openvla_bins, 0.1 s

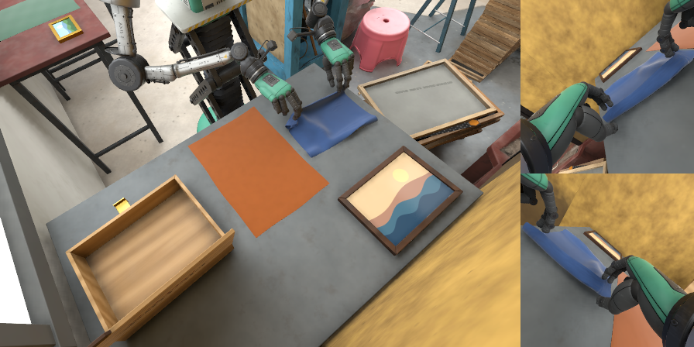R 91 -184 876, 36 70 62, 63 31 -72, 36, tips 15 21 125, 24 72 126, 7 72 126, -10 40 64, -21 40 58. L 247 -284 925, 24 77 59, -37 -49 79, 34, tips 15 -21 125, 25 -70 126, 7 -70 126, -10 -41 64, -21 -40 56. Base. Camera 1537, -6 -49 -87

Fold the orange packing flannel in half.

127 122 122 131 124 130 122 128 129 127 128 127 127 128 128 128 128 128 128 128 128 128 126 122 121 133 125 129 121 128 128 128 128 128 128 128 128 128 128 128 128 128 128 130 128 128 128
